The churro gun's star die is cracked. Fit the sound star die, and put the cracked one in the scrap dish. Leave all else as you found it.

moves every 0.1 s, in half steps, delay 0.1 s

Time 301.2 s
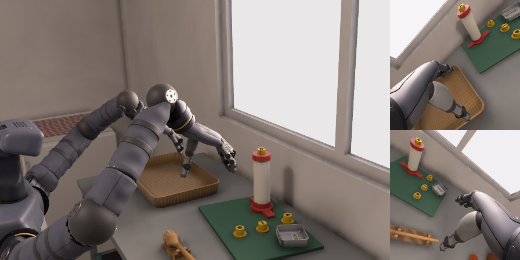C516 R505605506500600500595500532096t515488623i521606624m504606625r487607622l472604602e448605444 L468630605500600500405500468096t515512623i521394624m504394625r487393622l472396602e393617649

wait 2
Li501500500r500511501l500502501
Li502500500m501500500r500542494l502524507
Li502500500m502500500r502563467l506554496
Lr503550448l507560468
Ll505537455
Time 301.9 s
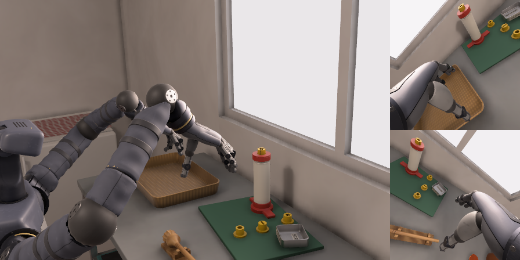C516 R505605506500600500595500532096t515488623i521606624m504606625r487607622l472604602e448605444 L468630605500600500405500468096t515512623i523395624m505394625r489451601l476439605e393617649

Ll501510466
Ll500500486
Lr500499495l500499494
hold
Ri501500500r500489501l500498501
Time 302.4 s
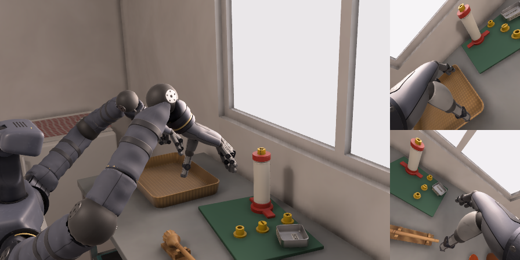C516 R505605506500600500595500532096t515488623i521606624m504606625r487607622l472604602e448605444 L468630605500600500405500468096t515512623i523394624m506394625r490460567l479461560e393617649

Ri502500500m501500500r500458494l502476507
Ri502500500m502500500r502437467l506446496
Rm502500500r503451448l507440468
Rl505463455
Rl501490466
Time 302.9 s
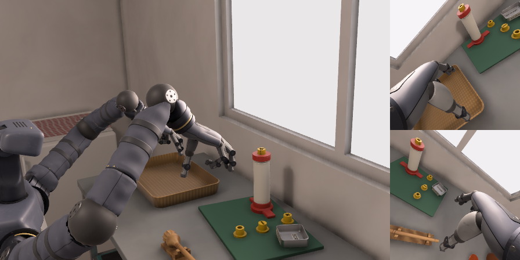C516 R505605506500600500595500532096t515488623i523605624m506606625r490540580l478541586e448605444 L468630605500600500405500468096t515512623i523394624m506394625r490460566l479461560e393617649

Rl500500486
Rr500500495l500501494
R500496500 L500496500
R500488500e500488500 L500488500e500488500
R500478500e501478498 L500478500e500478500
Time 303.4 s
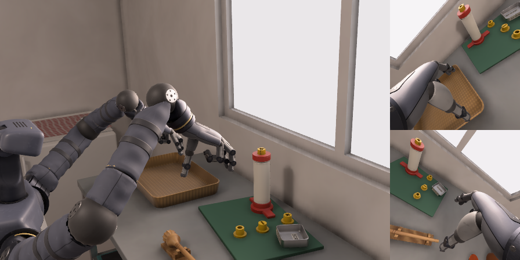C516 R505604506500600500595500532096t515488623i523606624m506606625r490540567l479539560e448604444 L468629605500600500405500468096t515512623i523394624m506394625r490460566l479461560e393617649

R498468499e501468498 L498468499e499468502
R498460499e500460500 L498460499e500460500
R500450500e498454503 L500450500e501454498
R499448502e498452506 L500448500e501454498
R499452502e500456504 L499452502e501456498
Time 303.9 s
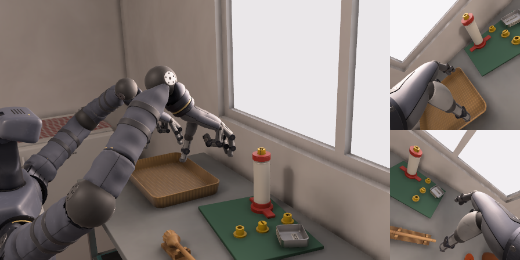C516 R505592506500600500595500532096t515488623i523606624m506606625r490540566l479539560e448592445 L468617605500600500405500468096t515512623i523394624m506394625r490460566l479461560e393605648

R500460500e500460500 L499460502e500460500
R501462498e501462498 L500462500e500460500
R501460498e500460500 L500460500e500458500
R500460500e500460500 L500460500e500460500
R499460502e500460500 L498460499e500460500
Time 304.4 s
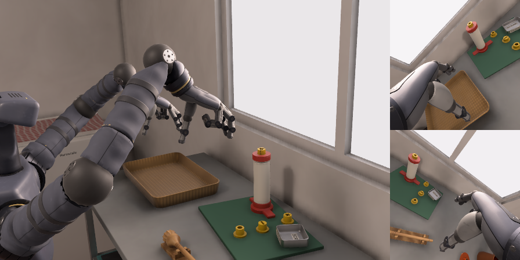C516 R505580506500600500595500532096t515488623i523606624m506606625r490540566l479539560e448581445 L468605605500600500405500468096t515512623i523394624m506394625r490460566l479461560e393593648

R499458502e500458500 L500458500e500460500
R500460500e501460498 L500460500e500460500
R498460499e499460497 L500462500e500460500
R500460500e499460497 L500460500e500460500
R500458500e500458500 L500456500e500458500
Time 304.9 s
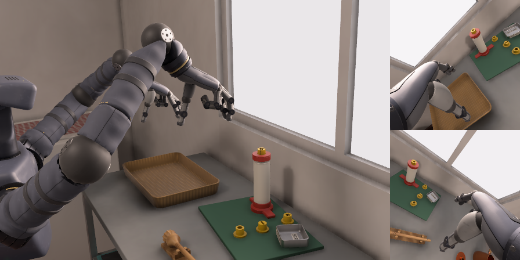C516 R505570506500600500595500532096t515488623i523606624m506606625r490540566l479539560e448572445 L468595605500600500405500468096t515512623i523394624m506394625r490460566l479461560e393585648

R500458500e500458500 L498456499e500458500
R500460500e500460500 L498460499e500458500
R500460500e500460500 L500462500e500460500
R500460500e500460500 L500460500e500460500
R500462500e499462497 L500462500e499460502
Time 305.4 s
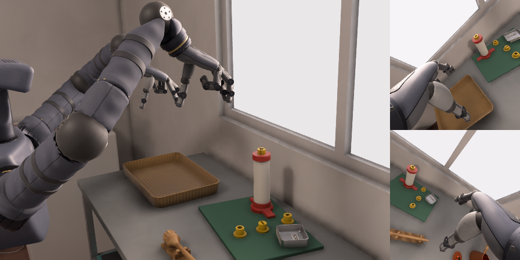C516 R505559506500600500595500532096t515488623i523606624m506606625r490540566l479539560e448561445 L468584605500600500405500468096t515512623i523394624m506394625r490460566l479461560e393573648

R498472499e500466493 L500472500e498464503
R498482499e502478494 L500482500e498478503
Re501492498
hold
hold
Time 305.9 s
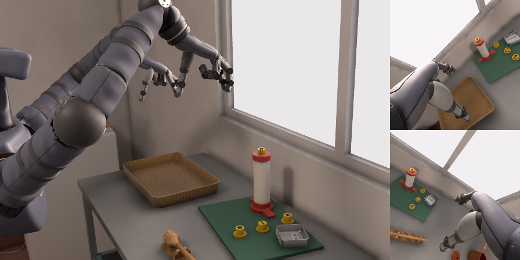C516 R505554506500600500595500532096t515488623i523606624m506606625r490540566l479539560e448554444 L468579605500600500405500468096t515512623i523394624m506394625r490460566l479461560e393566649

R500498500
hold
B501500498
B505500487
B512500471
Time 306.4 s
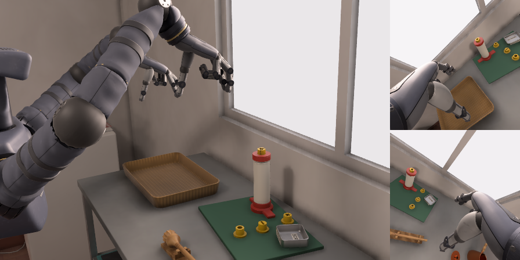C516 R505554506500600500595500531096t515488623i523606624m506606625r490540566l479539560e448554444 L468578604500600500405500469096t515512623i523394624m506394625r490460566l479461560e393566649

R505502496 B518499457
B519499455
B515500465
hold
R488492508 L489496506 B501500506
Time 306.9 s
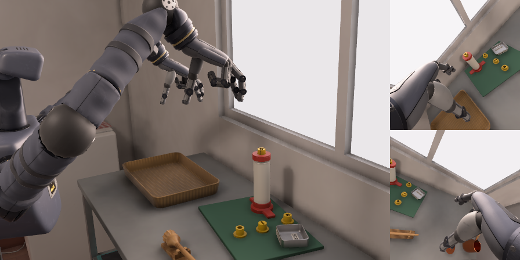C516 R510555487499600500598501518096t515488623i523606624m506606625r490540566l479539560e444554434 L487579590499600500402499482096t515512623i523394624m506394625r490460566l479461560e417566645

B500500527
R496496509 L494498508 B500500544
R507504508 L504502506 B500500556
B500500561
B500500560
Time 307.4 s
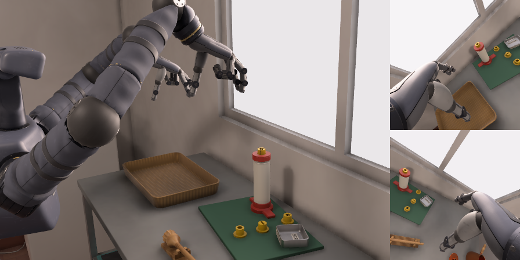C516 R514554513500600500594500534096t515488623i523606624m506606625r490540566l479539560e458554448 L474579610500600500406500466096t515512623i523394624m506394625r490460566l479461560e398566652

B500500551
B500500536
R501498496 B500500518
L505500494
R505502491 L505500494
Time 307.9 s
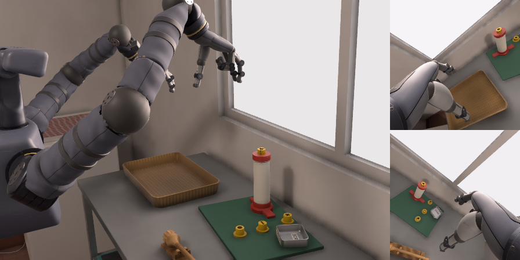C516 R514554531500600500589500545096t515488623i523606624m506606625r490540566l479539560e467553460 L463578623500600500411500455096t515512623i523394624m506394625r490460566l479461560e383566655

R500500494
hold
hold
hold
hold
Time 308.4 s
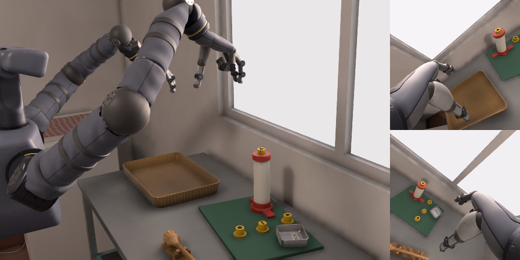C516 R514554529500600500590500545096t515488623i523606624m506606625r490540566l479539560e467554459 L464579622500600500410500456096t515512623i523394624m506394625r490460566l479461560e384566655

hold
hold
R506508505513504506500t500502501i500497501m500498500 L503504500498500499500t500498501i500503501m500502500
R513516509529510512500t500510501i500487501m500490500 L510510498497500497500t500495501i500508501m500505500
R525526511541514519500t500511501i500486501m500488500 L518514497494498498500t500496501
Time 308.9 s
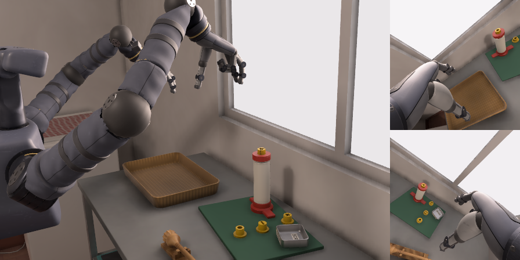C516 R515555530497600507591500542096t515489623i523603625m506605625r490540566l479539560e467555459 L464579622501600499410500456096t515511623i523396625m506395625r490460566l479461560e384566655

R531534513550518524500t500506501i501496500m500489500 L522518495493498496500t500494501m500505500
R531538516555520528500t500505500i501498500m500495500 L522518495491498495500m500501500
R529536519554522532500t500504500m500499500 L522518495492498494500t500488502i500504501m500505500r500500498l500500498
R529536519551522533500t500517501i499491501m500495500r500501498l500500498 L521520497492500494500t500497500i500501500m500502500r500500499l500500499
R529536519550522534500t500502500i499500500m500498500r500501500l501500500e505548470 L521520497491500495500t500502499i501499500r500500501
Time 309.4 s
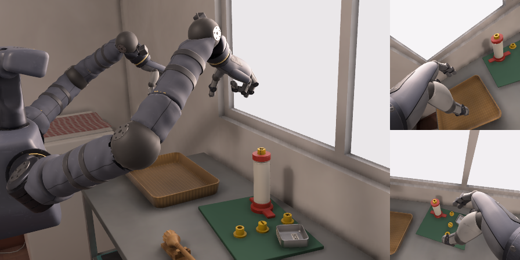C516 R522563537479582553596507526075t515502625i524592626m506593625r490540566l479539560e472568450 L471584620505600492411501454082t515500625i523404626m506402625r490460565l478461559e386569656

R529538519547522537500t500512500i499495500m500492500r500500498l500500499e504544474 L523520498491498495500r500500501l500500501
R527538520544522540500t500494499i500503499m500502500r500500501l500500501e506542481 L524520497492498494500
R527538520545520543500e504542483 L524520497492498494500
R526538522543522542500m500504500 L522520495491498495500
R526538522542522543500 L522522495491498495500
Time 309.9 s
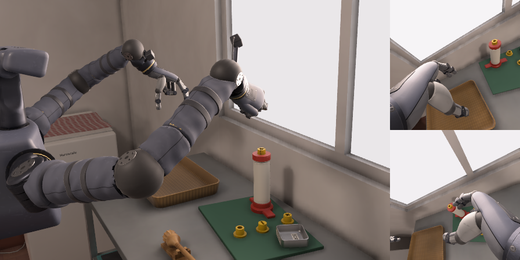C516 R530573544471536589591538515072t515504624i523591625m506591625r490540566l479539560e473583443 L478590619510598484412501453087t515504624i524402626m506402625r490460566l478461560e389575657

R523536522539520546500 L524522497491498495500
R522536524538520548500t500499500 L525522495491500495500
R519536524536522547500 L525522495491500495500
R519534524535520548500 L524522497492498494500
R517532523535520551500 L524522497491498492500
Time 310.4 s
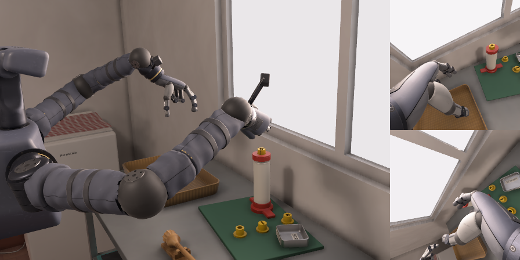C516 R537581551484490598570569518074t515502624i523591625m506591625r490540566l479539560e474591442 L485596617515596476413502451087t515504624i524402626m506402625r490460566l478461560e391579657

R516532524533520551500 L525522495490498494500
R513532524533518551500e506508508 L525522495491498495500
R512530526533518551500 L525522495491498495500
R511528525533520551500 L525522495491498492500
R509526523531520553500 L525522495491498492500
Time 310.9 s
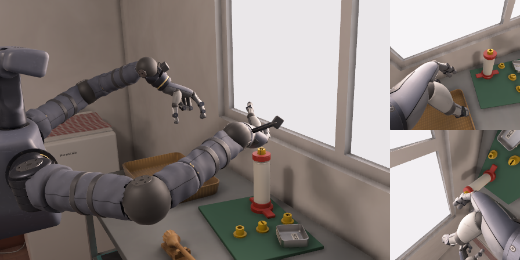C516 R542588557515459590535587534074t515502624i523591625m506591625r490540566l479539560e476594444 L492602616521592467414502450087t515504624i524402626m506402625r490460566l478461560e394585657

R507524522531518553500 L524522497491498495500e506512500
R506522524531518553500 L524524497491498495500
R506522524531518553500 L525522495491498495500
R505520522531518553500 L525522495490498494500
R502518523531518553500 L525522495491498492500
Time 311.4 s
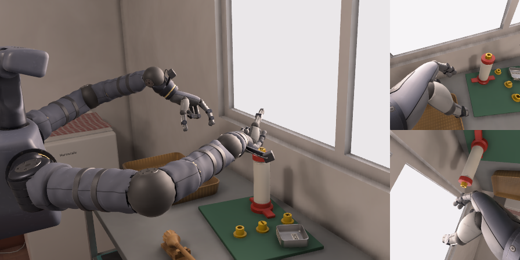C516 R546594562549451572502584555074t515502624i523591625m506591625r490540566l479539560e478592447 L499608614525588461414502448087t515504624i524402626m506402625r490460566l478461560e396588657

R499516523531518553500 L524522497492498494500
R499516523531520553500 L524522497491498495500
R498514521531520553500 L525524495491498495500
R497512519531520553500 L525524495492498494500
R494512519533520551500 L525522495492498494500
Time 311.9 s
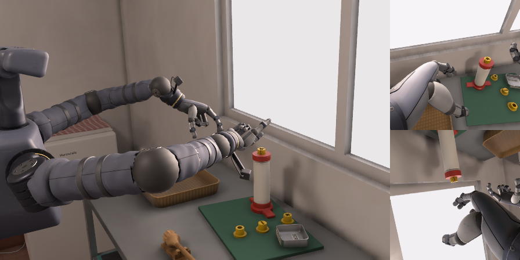C516 R547599568584469544477554581074t515502624i523591625m506591625r490540566l478539560e480582457 L507615613532583454415502447087t515504624i524402626m506402625r490460566l478461560e399595656

R494512519533520551500 L525520495490498494500
R494508519534522550500 L525522495490498494500
R493506518532524548500 L524522497491498495500
R491508516532524548500 L522522495491500495500
R489506517534524547500 L524522497492498494500
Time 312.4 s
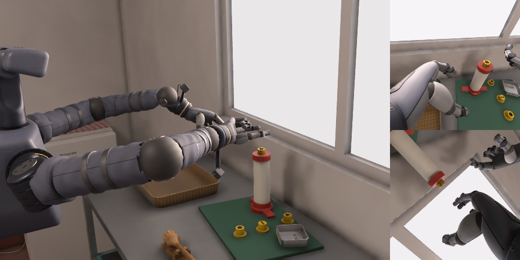C516 R546603572598504520480514597074t515502624i523591625m506591625r490540566l478539560e482580464 L514620611536576447416502445087t515504624i524402626m506402625r490460566l478461560e402601654

R488506514534526547500 L524522497492498494500
R488506514534526547500 L524520494491498495500
R487504512534528547500 L522520495491498495500e508510494
R484504513534530547500e504492529 L522520495492498494500e510512495
R485504511533532544500 L522520495492498494500
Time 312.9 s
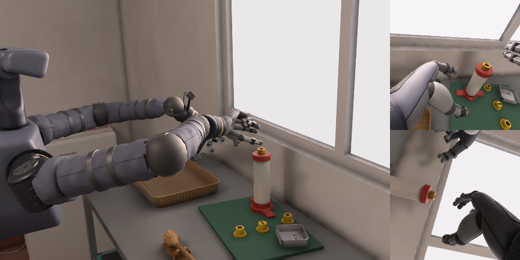C516 R542606575592540503505481598074t515502624i523591625m506591625r490540566l479539560e483581470 L520626610540571442417502444087t515504624i524402626m506402625r490460566l478461560e405605652

R485502511532534543500 L522520495491498495500
R482506509530536541500 L522522495493498496500
R481504507530538541500 L524522497493498496500
R481504507530540541500 L522520495492498494500
R478504507530540539500e501498535 L521520494492500494500
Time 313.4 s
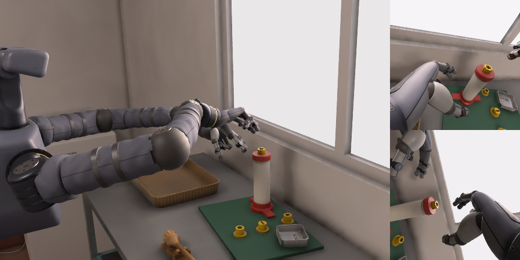C516 R536609577564577493552463577074t515502624i523591625m506591625r490540566l479539560e485581481 L527632608545564437418501443087t515504624i524402626m506402625r490460566l478461560e409611649

R476504506527542536500e500496537 L521520497491498495500
R475504505524544536500e499494538 L521518497491498495500
R474504506524548536500e498494543 L522518495494498495500
R473504504523550535500 L521518497494498495500
R471506504520550532500 L520520496493498496500
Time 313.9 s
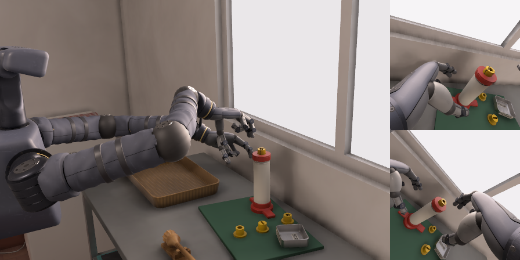C516 R528611578530595494589474537074t515502624i523591625m506591625r490540566l478539560e485580491 L533637607548557433419501442087t515504624i524402626m506402625r490460566l478461560e412616645

R469506503517552533500 L520520496493498496500
R469506503514552530500 L520518496494498495500
R470506501511550527500 L518516497494498495500
R476504501506538521500e491494532 L515512497495500496500
R484502500504524514500 L510508498497500497500
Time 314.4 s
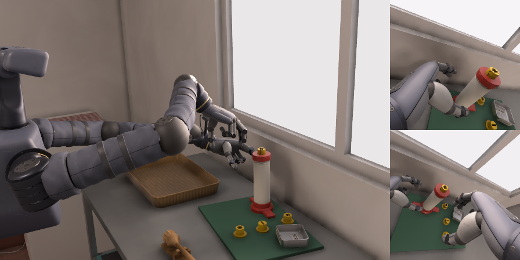C516 R519613579503600499600497491074t515502624i523591625m506591625r490540566l478539560e483580502 L538641606551551431419500441087t515504624i524402626m506402625r490460566l478461560e415620640

R493500499502512507500
hold
hold
hold
L510512485499500502500t500494500i500504500m500505500
L520522470
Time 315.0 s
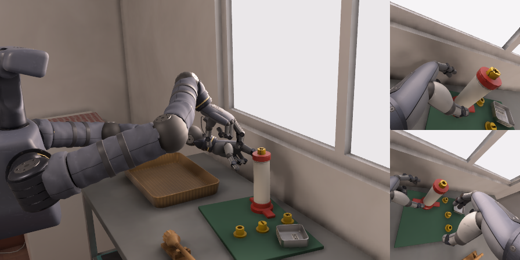C516 R518613579499600500599501485074t515502624i523591625m506591625r490540566l478539560e483580504 L539642606552550431420500441086t515504624i524403626m506402625r490460566l478461560e416621639

L527528462t500494500i500504500m500505500
L527526465t500494500i500504500m501505500
L523522467t500494500i500504500m501505500
L522520471t500494500i500504500m500505500
L519520474t500495500i500504500m500505500
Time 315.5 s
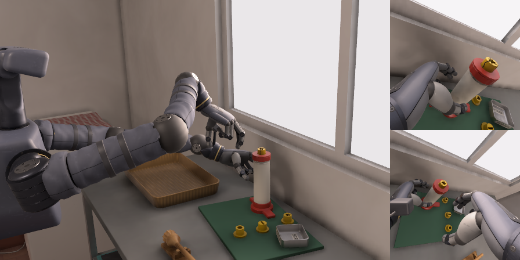C516 R518613579500600500599500485074t515502624i523591625m506591625r490540566l478539560e483580504 L545648597551550430419499441070t515494624i524409626m507410625r490460566l478461560e422623630

L517516477t500495500i500504500m500505500
L510510485t500495500i500504500m500505500
L504502495i500504500m500505500
Lt500501500i500505500m500505500
Li500505500m500505500
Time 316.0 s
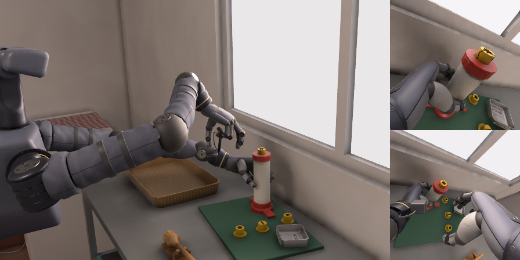C516 R518613579500600500599500486074t515502624i523591625m506591625r490540566l478539560e483580504 L549652592551550430419500441055t515488624i524416626m506419625r490460566l478461560e425624624

Li500505500m500505500
Li500505500m500505500
Li500505500m500499500
Li500506500m500499500
Li500506500
